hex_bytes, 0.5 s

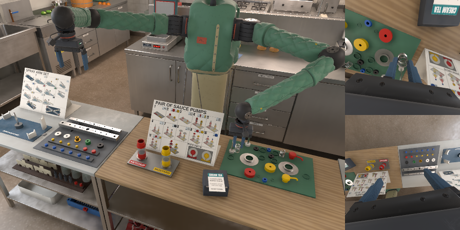R -439 459 1093, 0 100 0, -97 0 24, 110. L 343 879 1052, 0 100 0, -97 0 24, 27. Base. Camera 1044, 0 55 84, 100 0 0

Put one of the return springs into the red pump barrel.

7F38037F6800800800000924DE3736800800800D82800800800
